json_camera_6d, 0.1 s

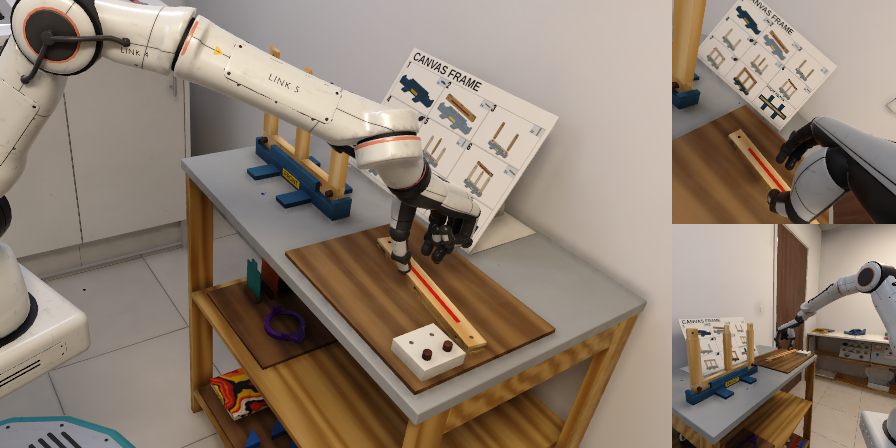R 138 53 1063, -6 84 55, 76 -32 57, 44, tips 21 34 176, 33 100 178, 9 100 178, -14 57 94, -30 56 85. Base. Camera 671, 10 -84 -52
{"arm": {"position": [0.138, 0.053, 1.063], "rotation": [-0.653, -0.445, 0.613, 0.756, -0.320, 0.572], "gripper": 0.044, "thumb": [0.021, 0.034, 0.176], "index": [0.033, 0.100, 0.178], "middle": [0.009, 0.100, 0.178], "ring": [-0.014, 0.057, 0.094], "little": [-0.030, 0.056, 0.085]}, "base": [0.000, 0.000, 0.000]}

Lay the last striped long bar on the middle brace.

{"arm": {"position": [0.163, 0.077, 1.044], "rotation": [-0.496, -0.494, 0.714, 0.864, -0.200, 0.462], "gripper": 0.045, "thumb": [0.021, 0.034, 0.176], "index": [0.033, 0.100, 0.178], "middle": [0.009, 0.100, 0.178], "ring": [-0.014, 0.057, 0.093], "little": [-0.030, 0.056, 0.085]}, "base": [0.000, 0.000, 0.000]}
